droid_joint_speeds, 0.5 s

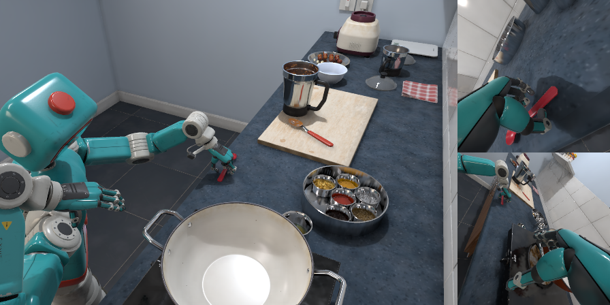R joints 52 103 40 126 134 -100 45, 159 -195 223, 15 13 -98, 96 20 17, 63, tips 10 -8 81, 14 69 82, 3 70 83, -8 70 80, -19 69 68. L joints 71 20 -34 80 53 -85 -4, 470 73 8, 2 -2 -100, -78 62 -3, 15, tips 11 -13 72, 11 -48 73, 4 -29 49, -7 -26 44, -14 -26 40. Torso joints 235. Camera 237 -654 655, 26 76 -60, 95 -32 0

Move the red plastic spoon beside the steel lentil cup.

[0.00, 0.00, 0.00, 0.00, 0.00, 0.00, 0.00, 0.00, 0.000, 0.000, 0.000, 0.000, 0.000, 0.000, 0.000, 0.000, 0.000, 0.000, 0.000, 0.000, 0.000, 0.000, 0.000, -0.05, 0.00, -0.01, 0.00, -0.02, 0.05, -0.01, 0.76, 0.000, 0.000, 0.000, 0.000, 0.000, 0.000, 0.000, 0.000, 0.000, 0.000, 0.000, 0.000, 0.000, 0.000, 0.000, 0.000]
